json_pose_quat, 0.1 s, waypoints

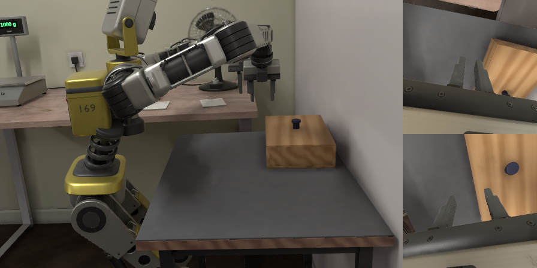R 464 44 197, 7 30 -95, 97 -24 0, 52. L 448 241 183, 0 0 -100, 97 -24 0, 18. Base. Camera 134 -1260 491, 9 95 -29, 99 -11 -7
{"right": {"position": [0.464, 0.044, 0.197], "rotation": [0.097, -0.779, -0.607, -0.122], "gripper": 0.052}, "left": {"position": [0.448, 0.241, 0.183], "rotation": [0.000, -0.789, -0.615, -0.001], "gripper": 0.018}, "base": [0.000, 0.000, 0.000]}

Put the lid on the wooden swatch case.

{"done": true}
